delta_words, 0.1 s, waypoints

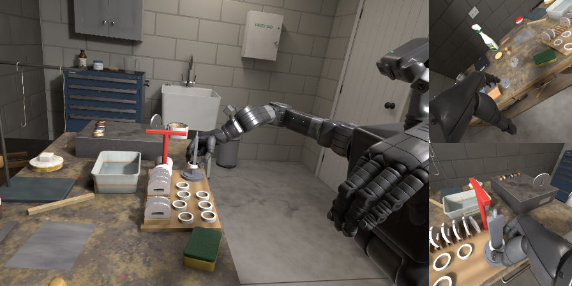R -23 348 830, -33 82 -47, -82 0 57, 20, tips 15 22 125, 16 70 125, 6 44 67, -10 42 60, -22 40 54. L 232 173 302, 0 100 0, 99 0 16, 96, tips 15 12 123, 21 -106 124, 4 -106 125, -13 -107 122, -28 -104 102. Base. Camera 411, 4 32 95, 99 -12 0

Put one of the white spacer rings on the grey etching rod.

R down 24 tipaway 0 close 16t500504499i500496499m500500500r500500499l501500499 L right 0 B500501500
